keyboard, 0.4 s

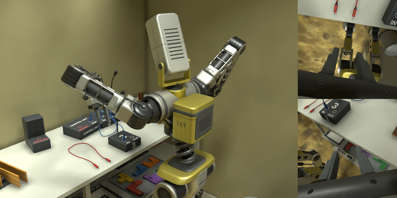R 217 703 1673, -78 62 -6, -8 0 100, 35. L -226 645 1405, 25 93 -25, 72 0 70, 35. Base. Camera 1688, 0 35 94, 100 0 0

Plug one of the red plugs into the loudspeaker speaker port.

L> a26 f77 s20 k8 e3 l7
